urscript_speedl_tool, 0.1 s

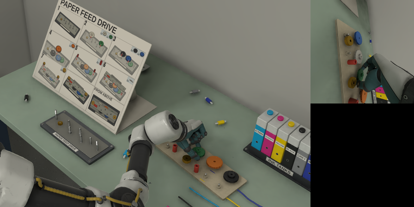R 170 1020 1041, 54 84 -7, 17 -2 99, 21, tips 13 21 124, 15 70 125, 7 44 67, -10 40 59, -21 40 54. Base. Camera 1042, 3 63 78, 100 -5 0

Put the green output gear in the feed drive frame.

speedl(in_tool([-0.043, 0.006, -0.063, 0.02, 0.01, -0.01]), a=5)
rq_move(239)
set_thumb([0.000, 0.000, 0.000])
set_index([0.000, 0.000, 0.000])
set_middle([0.000, 0.000, -0.014])
set_ring([0.000, 0.000, 0.000])
set_little([-0.005, 0.008, -0.010])
set_base([0.000, 0.000, 0.00])
